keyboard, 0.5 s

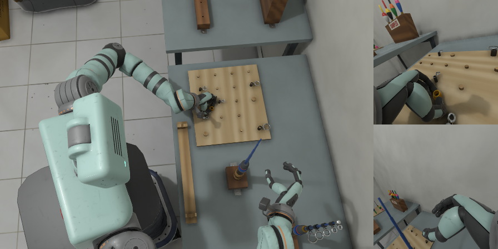R 232 895 202, -28 50 82, 95 1 32, 38, tips 13 14 104, 18 64 105, 4 65 105. L 96 1296 540, 39 89 -24, -53 0 -85, 7, tips 15 -24 90, 15 -52 91, 5 -36 60. Base. Camera 1305, 0 94 34, 100 0 0

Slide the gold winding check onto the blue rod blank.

L> d1 r7 w1 x7 middle 0 0 -4
